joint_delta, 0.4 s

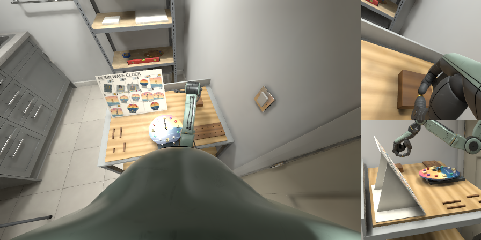R joints 10 23 102 -6 -88 8, 691 -111 113, 1 -1 -100, 94 -34 1, 0, tips 22 42 129, 25 67 132, 8 54 76, -13 51 67. Torso joints 643. Base. Camera 99 -3 788, 53 -2 -85, -4 -100 0

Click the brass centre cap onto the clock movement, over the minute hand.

R424406647457431551501t502511495i502489494m500499500r500500500 B500500500
